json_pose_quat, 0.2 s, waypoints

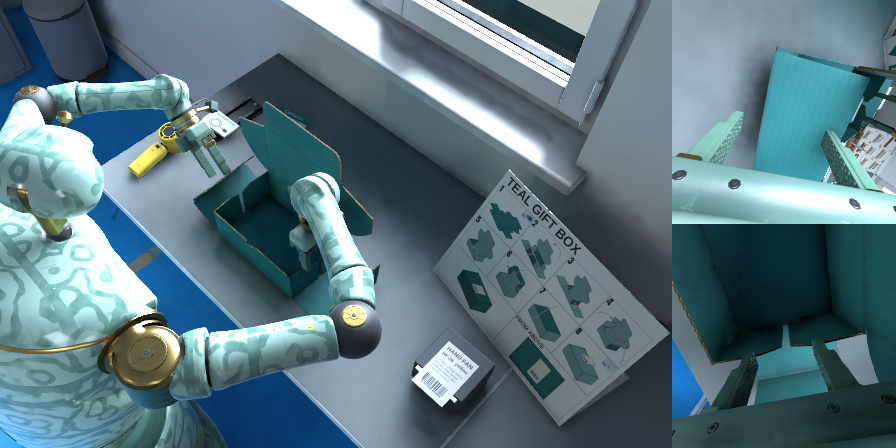R 536 -164 104, 0 0 -100, 100 2 0, 63. L 536 184 87, -2 -70 -71, 1 -71 70, 90. Base. Camera 58 -707 1261, 40 41 -82, 71 -70 0
{"right": {"position": [0.536, -0.164, 0.104], "rotation": [0.000, -0.699, -0.715, 0.002], "gripper": 0.063}, "left": {"position": [0.536, 0.184, 0.087], "rotation": [0.381, 0.925, 0.002, -0.009], "gripper": 0.090}, "base": [0.000, 0.000, 0.000]}

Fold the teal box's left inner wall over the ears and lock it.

{"right": {"position": [0.535, -0.164, 0.098], "rotation": [0.000, -0.699, -0.715, 0.003], "gripper": 0.062}, "left": {"position": [0.536, 0.150, 0.087], "rotation": [0.384, 0.923, 0.002, -0.009]}}
